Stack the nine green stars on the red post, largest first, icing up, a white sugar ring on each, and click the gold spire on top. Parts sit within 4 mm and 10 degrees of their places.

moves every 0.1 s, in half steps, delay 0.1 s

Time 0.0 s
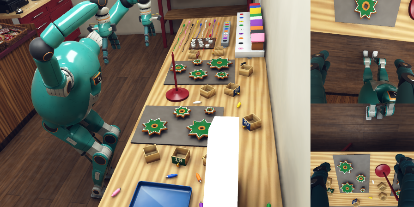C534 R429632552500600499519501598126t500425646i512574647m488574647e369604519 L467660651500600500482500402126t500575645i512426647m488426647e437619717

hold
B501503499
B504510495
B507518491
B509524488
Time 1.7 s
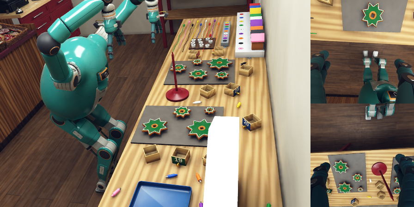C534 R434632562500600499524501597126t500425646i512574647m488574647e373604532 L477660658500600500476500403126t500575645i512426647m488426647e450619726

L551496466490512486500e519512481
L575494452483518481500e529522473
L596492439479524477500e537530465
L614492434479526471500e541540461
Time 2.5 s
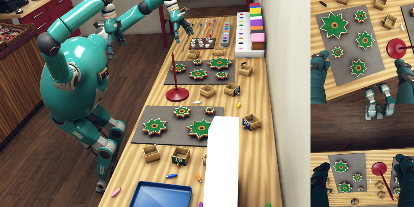C534 R434632562500600499524501597126t500425646i512574647m488574647e373604532 L519658635529591470445490417126t500575645i512426647m488426647e464632712

L640548490489512466500e533582467
L628564510495508472500e527584473
L613576525499504476500e517582479
L591580533503502482500e511570484
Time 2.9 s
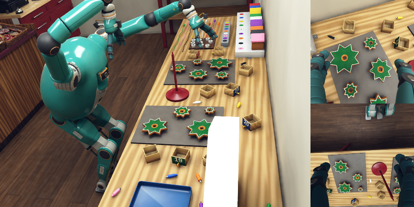C534 R434632562500600499524501597126t500425646i512574647m488574647e373604532 L549670634544581461436498423126t500575645i512426647m488426647e471650703

L567574534506500486500e510556488
L547560527504500490500e504544494
L525538517504500494500e504528496
L510514508
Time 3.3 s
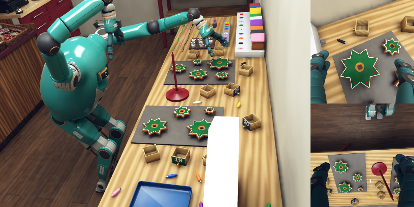C534 R434632562500600499524501597126t500425646i512574647m488574647e373604532 L562684640551578463436506424126t500575645i512426647m488426647e473662700

hold
hold
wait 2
R500500498
R502498492502498496500
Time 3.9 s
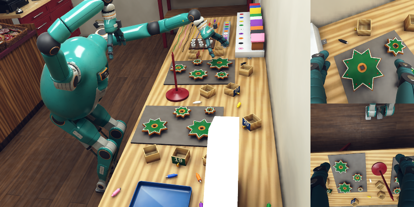C534 R434632562500600499524501597126t500425646i512574647m488574647e373604532 L563685641552578464436507423126t500575645i512426647m488426647e473664700

R505494482502496492500
R507490470502494490500e486506486
R509488460504492486500e479508483
R510486450505488482500e475514477
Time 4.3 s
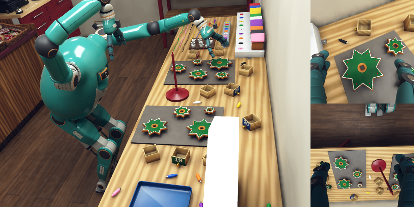C534 R435631557506600501520498598126t500425646i512574647m488574647e371605529 L563685641552578464436507423126t500575645i512426647m488426647e473664700

R510484438503486480500e473520471
R512484428503484476500e471524465
R512488420501482474500e471528463
R513490410499482472500e471536459
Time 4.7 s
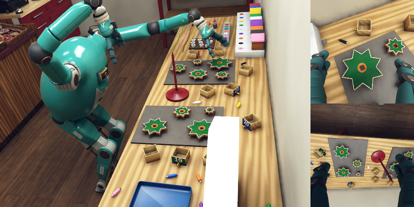C534 R438627542522597506508492599126t500425646i512574647m488574647e365609523 L563685641552578464436507423126t500575645i512426647m488426647e473664700

R513494400497480470500e473542457
R515502395495476470500e475548457
R517512391491474470500e481556455
R519520389487474470500e487562454
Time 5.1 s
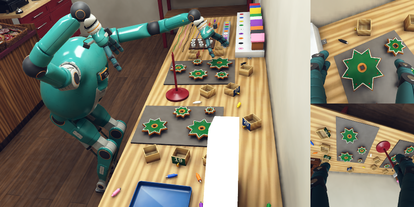C534 R442627520542590509489495599126t500425646i512574647m488574647e359618514 L563685641552578464436507423126t500575645i512426647m488426647e473664700

R525532389485472470500e493568456
R531544395481470473500e503572458
R539556401477468475500e513574462
R547566408471468479500e523572467
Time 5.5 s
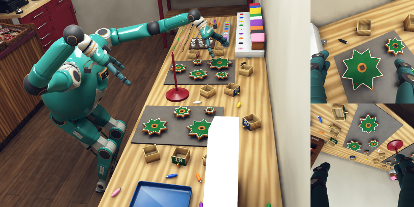C534 R448635496558581511467511594126t500425646i512574647m488574647e357633504 L563685641552578464436507423126t500575645i512426647m488426647e473664700

R552576420466466485500e533572473
R556584432462464491500e543572479
R560590444458462497500e556566484
R567592456452460503500e564556492
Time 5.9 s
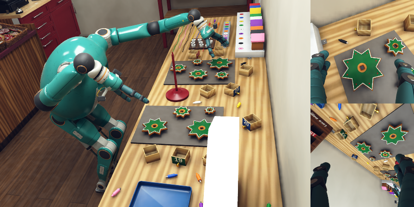C534 R460652479563577507446537575126t500425646i512574647m488574647e365649498 L563685641552578464436507423126t500575645i512426647m488426647e473664700

R571590472448458508500e564550500
R574582488448454510500e570544504
R578570504448450514500
R581556516446450514500
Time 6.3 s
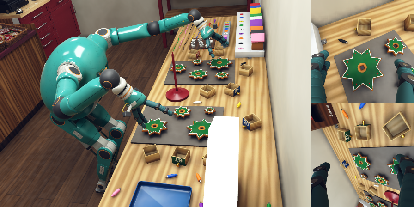C534 R475671474557582498423554534126t500425646i512574647m488574647e380661497 L563685641552578464436507423126t500575645i512426647m488426647e473664700

R581544526446450514500
R577530532446450516500
R575516538446450516500
R571504542448452514500
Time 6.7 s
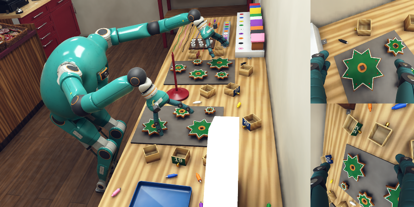C534 R493680480550586485414546480126t500425646i512574647m488574647e397664502 L563685641552578464436507423126t500575645i512426647m488426647e473664700

R565496542450456514500
R559488540454460513500
R553480540456464513500e551492536
R545478537460468511500
